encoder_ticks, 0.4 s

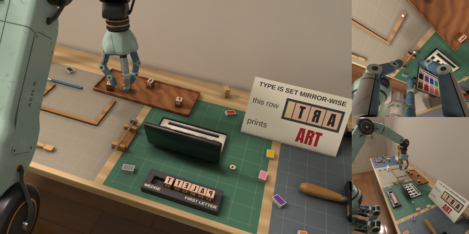R joints -16 20 88 -10 69 94, 464 106 147, -11 -15 -98, 29 -95 11, 43, tips 0 -27 147, 22 13 147, -31 18 147. Torso joints 146. Base. Camera -178 -365 694, 69 32 -64, 48 -88 7
1861,2279,3051,1930,2834,3121,43,0,-27,147,22,13,147,-31,18,147,146,0,0,2048

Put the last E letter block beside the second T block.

1812,2459,2814,1979,2905,3335,43,0,-27,147,22,13,147,-31,18,147,146,0,0,2048
